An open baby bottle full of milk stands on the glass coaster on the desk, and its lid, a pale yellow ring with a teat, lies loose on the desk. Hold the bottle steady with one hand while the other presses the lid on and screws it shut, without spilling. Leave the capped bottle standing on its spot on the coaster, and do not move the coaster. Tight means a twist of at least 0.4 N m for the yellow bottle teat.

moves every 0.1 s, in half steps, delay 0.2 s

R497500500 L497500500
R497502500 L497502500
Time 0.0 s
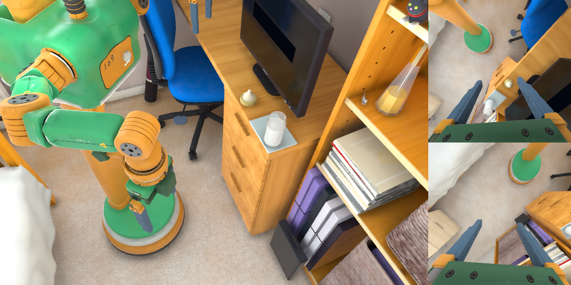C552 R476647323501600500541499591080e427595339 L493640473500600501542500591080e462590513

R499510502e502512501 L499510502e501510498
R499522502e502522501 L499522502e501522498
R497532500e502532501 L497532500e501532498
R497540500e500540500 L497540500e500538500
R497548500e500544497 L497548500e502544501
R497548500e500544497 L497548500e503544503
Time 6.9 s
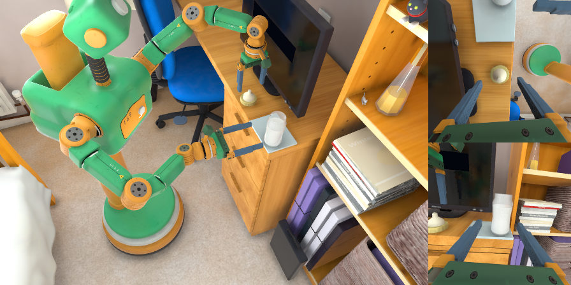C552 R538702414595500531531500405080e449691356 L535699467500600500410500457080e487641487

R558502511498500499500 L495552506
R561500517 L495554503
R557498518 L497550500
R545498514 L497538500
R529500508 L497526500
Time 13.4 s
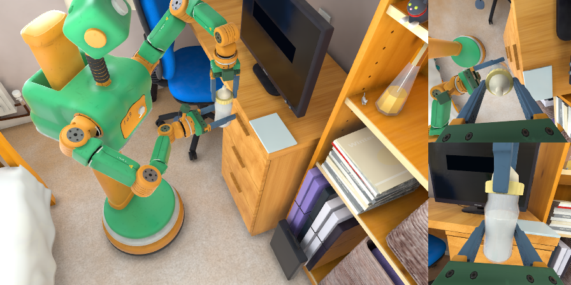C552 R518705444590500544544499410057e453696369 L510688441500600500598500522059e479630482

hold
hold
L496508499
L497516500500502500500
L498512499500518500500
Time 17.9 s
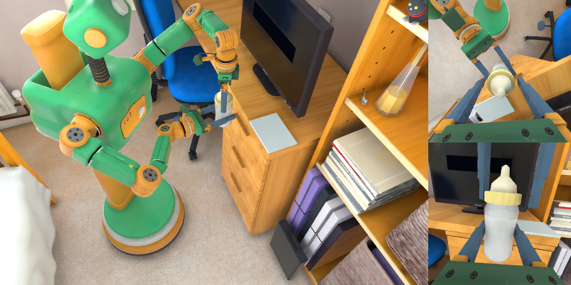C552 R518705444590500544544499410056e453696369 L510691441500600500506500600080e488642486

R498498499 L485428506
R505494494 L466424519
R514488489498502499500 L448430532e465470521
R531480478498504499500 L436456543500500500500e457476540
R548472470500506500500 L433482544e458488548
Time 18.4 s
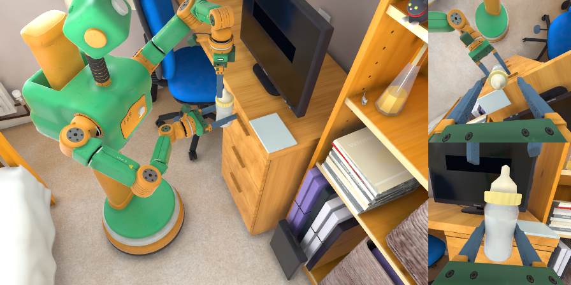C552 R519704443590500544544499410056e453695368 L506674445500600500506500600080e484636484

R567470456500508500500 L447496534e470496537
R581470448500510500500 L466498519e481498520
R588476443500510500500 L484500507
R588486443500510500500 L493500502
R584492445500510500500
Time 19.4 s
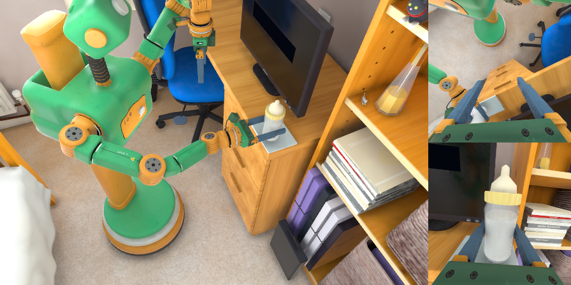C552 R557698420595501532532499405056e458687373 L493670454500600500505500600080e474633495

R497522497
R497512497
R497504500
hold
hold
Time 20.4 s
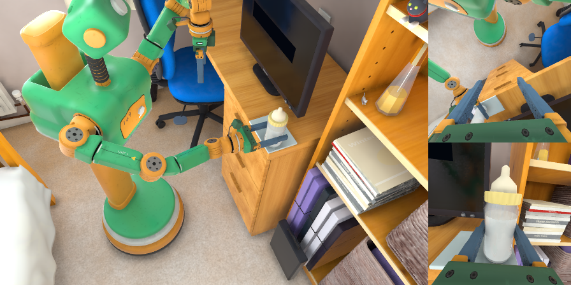C552 R559703419595501530530499405056e458691377 L493670453500600500506500600080e474633495

R496504499499500502524
hold
L498498499
hold
L498500499
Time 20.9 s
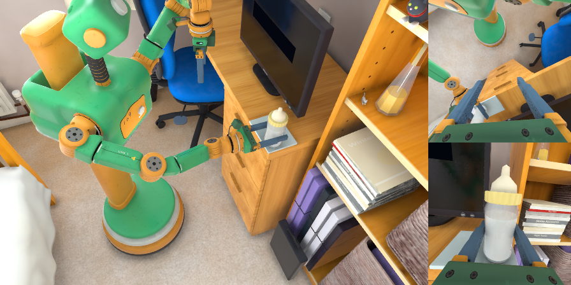C552 R559703419595502530530499405056e458691377 L493670454500600500505500600080e474633495

hold
R491496498500500497500
R480494496
R460496488
R437498479
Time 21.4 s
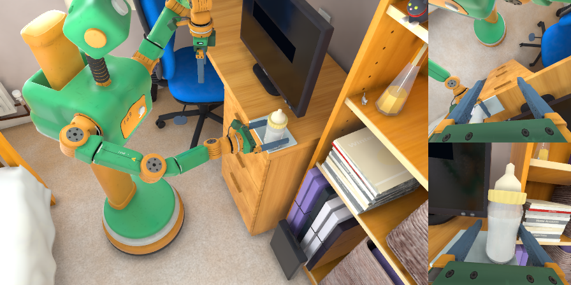C552 R558703419595501530530499405080e457692377 L493670453500600500506500600080e474633495

R422500475
R419498475502498501500
R434498480
R455498486
R475498493
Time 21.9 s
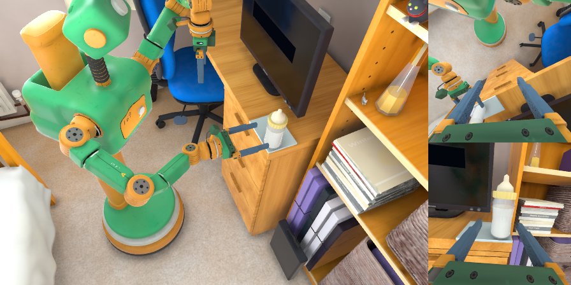C552 R542703414595502530530499405080e450692359 L493670453500600500506500600080e474633495

hold
hold
R497498500
hold
hold
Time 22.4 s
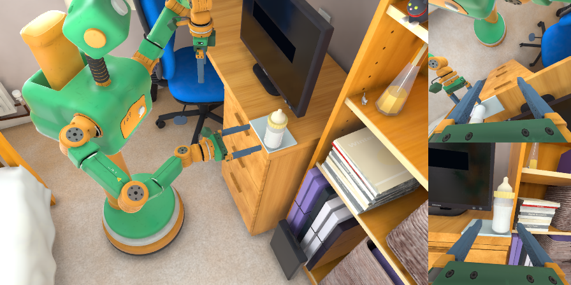C552 R536703412595502531531499405080e447692355 L493670453500600500505500600080e474633495

hold
hold
hold
hold
hold
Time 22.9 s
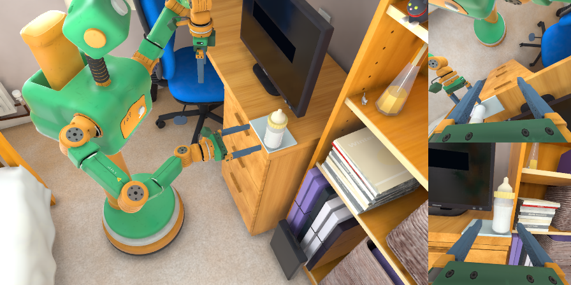C552 R536703412595502531531499405080e447692354 L493670453500600500506500600080e474633495

hold
hold
hold
hold
hold
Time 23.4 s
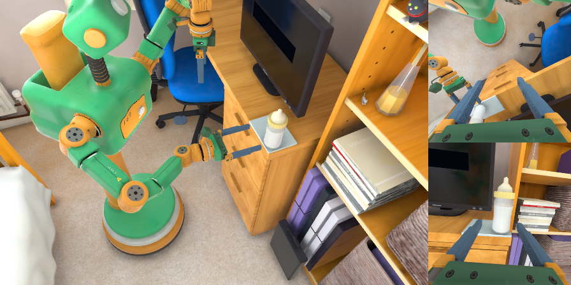C552 R536703412595502531531499405080e447692354 L493670453500600500506500600080e474633495

hold
hold
hold
hold
hold
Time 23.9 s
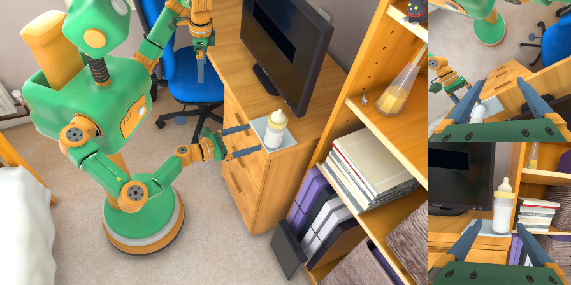C552 R536703412595502531531499405080e447692354 L493670453500600500506500600080e474633495

done
